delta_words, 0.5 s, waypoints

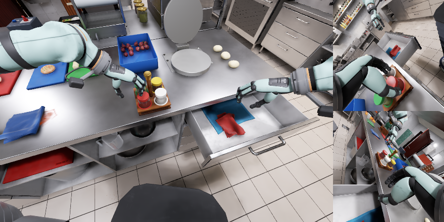R 252 326 256, -16 98 8, -88 -18 45, 30, tips 13 18 105, 17 61 105, 3 61 106. L -126 322 296, 0 100 0, -98 0 -19, 50, tips 13 -8 104, 18 -70 105, 3 -70 105. Base. Head 6 46. Camera 1324, -1 82 57, 100 2 0

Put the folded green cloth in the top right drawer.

R right 0t500500500m500500500 L right 0 tipaway 0 open 1t500500500i500500500m500499500 B487653560 E501500
